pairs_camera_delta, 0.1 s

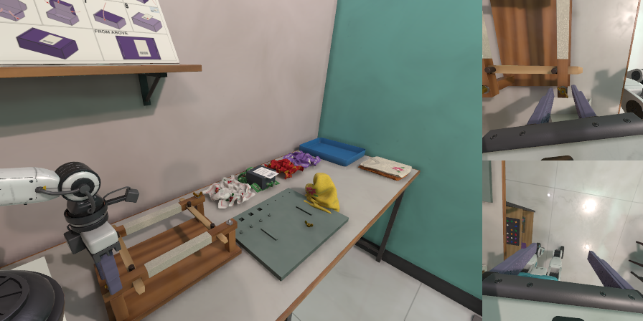R 356 168 105, 0 91 41, 66 31 -69, 128. L -301 274 513, 0 91 41, 75 27 -60, 44. Base. Head 49 24. Camera 612, 0 -91 -41

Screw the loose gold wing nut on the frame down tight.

R: position x=+0 y=+0 z=+0 | L: position x=+0 y=+0 z=+0 rotation rx=+0.0 ry=-24.6 rz=-11.0 | base forward=+0 left=+0 turn_left=+0.0
